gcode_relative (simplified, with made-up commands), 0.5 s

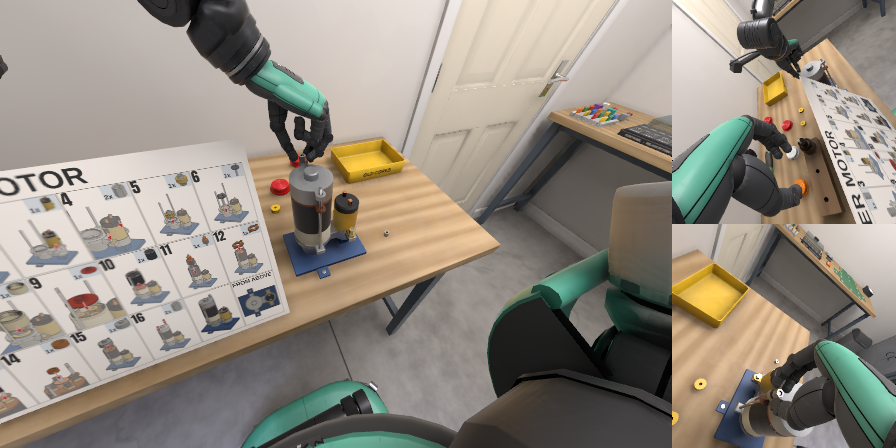R 468 -122 218, -1 0 -100, -9 -100 0, 11, tips 14 33 124, 24 58 125, 6 59 125, -10 42 56, -22 42 51. L 495 213 337, 1 0 -100, -18 98 0, 41, tips 15 -19 124, 24 -75 126, 6 -75 126, -10 -40 66, -21 -39 59. Base. Camera 137 -32 421, 60 -30 -75, -39 -92 5

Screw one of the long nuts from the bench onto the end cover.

T1 G91 G1 X-1.0 Y-0.1 Z0.4 A0.4 B-0.2 C60.5 S15.2
T1 M100 (thumb) 0.7 1.1 0.0
T1 M100 (index) -0.9 0.7 0.0
T1 M100 (ring) 0.1 -2.4 5.8
T1 M100 (little) 0.2 -0.9 4.7
T2 G91 G1 X0.0 Y0.0 Z0.0 A0.0 B0.0 C0.0 S41.0
